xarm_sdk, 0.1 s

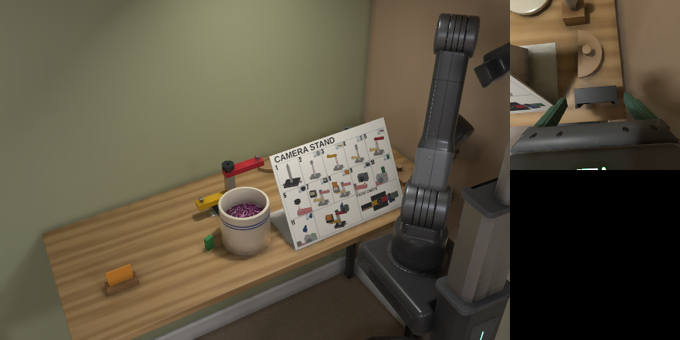R 334 -245 86, 37 3 -93, 7 -100 0, 106. Base. Camera -786 801 1191, 75 -29 -60, -39 -92 -5
arm.set_servo_cartesian([333.7, -245.2, 86.0, -179.7, -22.0, 3.9])
arm.set_gripper_position(821)
base.move(0.0, 0.0, 0.0)

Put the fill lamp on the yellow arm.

arm.set_servo_cartesian([343.7, -245.2, 63.8, -179.8, -22.1, 3.9])
base.move(0.1, -0.1, 0.0)
